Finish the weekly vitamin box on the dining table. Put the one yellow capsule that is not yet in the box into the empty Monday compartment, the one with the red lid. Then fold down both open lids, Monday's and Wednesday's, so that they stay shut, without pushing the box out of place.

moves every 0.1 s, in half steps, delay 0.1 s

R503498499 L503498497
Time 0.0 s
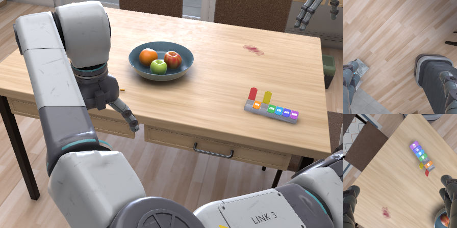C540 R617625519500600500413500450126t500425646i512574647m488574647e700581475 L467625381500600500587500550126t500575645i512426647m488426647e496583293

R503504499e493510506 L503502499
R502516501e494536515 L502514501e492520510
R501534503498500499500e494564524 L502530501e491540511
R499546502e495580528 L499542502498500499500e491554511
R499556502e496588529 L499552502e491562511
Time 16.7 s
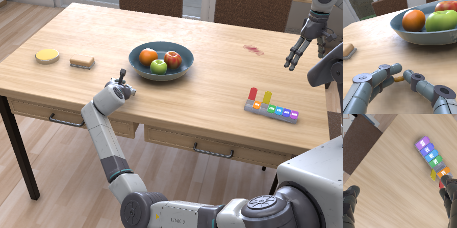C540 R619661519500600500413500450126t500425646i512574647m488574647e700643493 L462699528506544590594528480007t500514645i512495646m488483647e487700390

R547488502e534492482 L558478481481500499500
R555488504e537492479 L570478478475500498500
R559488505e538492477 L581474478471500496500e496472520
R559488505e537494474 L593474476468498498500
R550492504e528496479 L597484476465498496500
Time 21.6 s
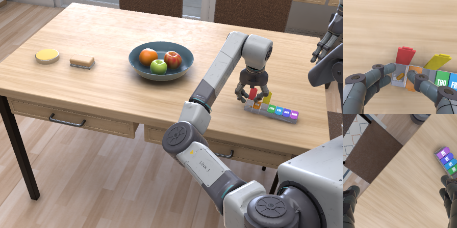C540 R639657521500600500413500450126t500425646i512574647m488574647e715639484 L574695509510597524596496473022t500520646i512483646m488479647e514675427

hold
hold
L501478498500502500500t500505500i500495500m500496500
L501458498499504502500
L507446503498514506500
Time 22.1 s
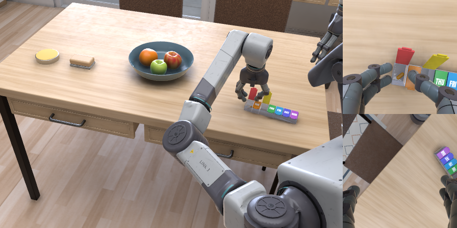C540 R639657521500600500413500450126t500425646i512574647m488574647e715639484 L574691509510597524596497472029t500524646i512478646m488478647e514673428

L515446511495522507500e526440520
L525458523494524508500
L534470534494526508500
L540484539494526508500
L540494539497526507500
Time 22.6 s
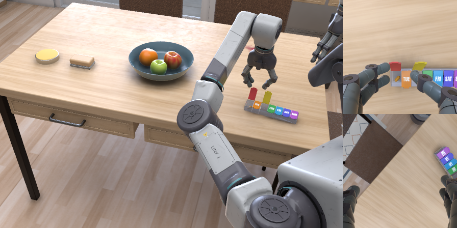C540 R639657521500600500413500450126t500425646i512574647m488574647e715639484 L582683516507598516588501452032t500525646i512476647m488476647e527659434

L536508533497522507500
L529518525498518506500
L515526511498510504500
L503530497502504501500
L498518495
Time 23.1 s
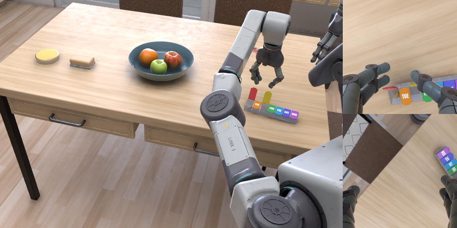C540 R639657521500600500413500450126t500425646i512574647m488574647e715639484 L588688522505599513580504440032t500525646i512476647m488476647e537657437

L498502495
L500496496500500500500
hold
L498498495
L494500482
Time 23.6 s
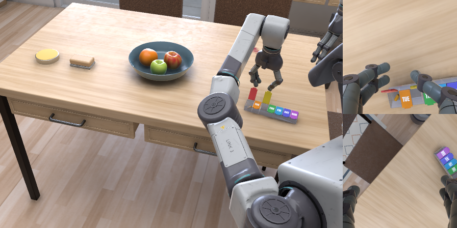C540 R639657521500600500413500450126t500425646i512574647m488574647e715639484 L588689521505599513580504440032t500525646i512476647m488476647e536658437

L488502471498500499500
L485496468
L487488469
L487486469e471494492
L487490469e472494490
